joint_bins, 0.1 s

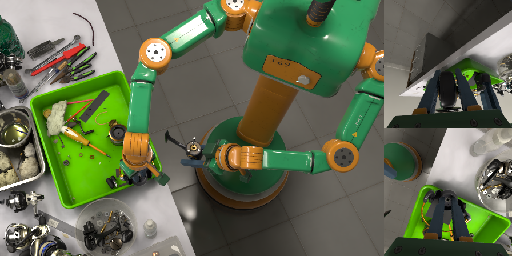R joints 88 38 -103 58 -85 77 -46, 453 -259 92, 0 -2 -100, 91 -41 1, 14. L joints 62 4 -84 76 -100 48 152, 347 -162 86, -2 -67 -74, 100 -3 0, 32. Torso joints 781. Camera 765 -56 1261, -39 -10 -92, -39 92 6

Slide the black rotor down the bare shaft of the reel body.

128 125 128 125 128 128 127 78 128 128 128 128 128 128 128 1 128
